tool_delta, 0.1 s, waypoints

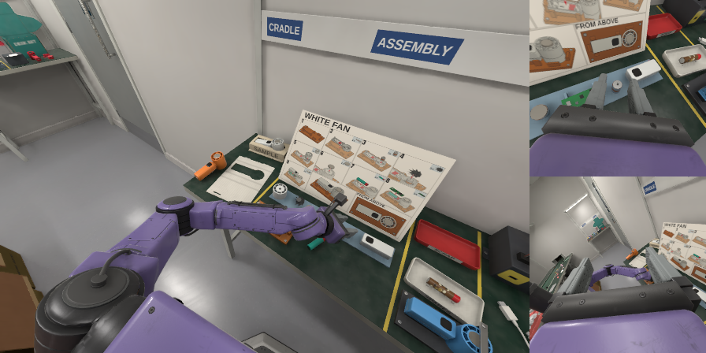R 275 114 54, -58 7 81, 77 36 52, 94. L 261 556 324, 78 56 28, 34 0 -94, 39. Base. Camera 1543, 0 72 70, 100 0 0

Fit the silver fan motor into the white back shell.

R499498501 L500504514505501497500 B500500500
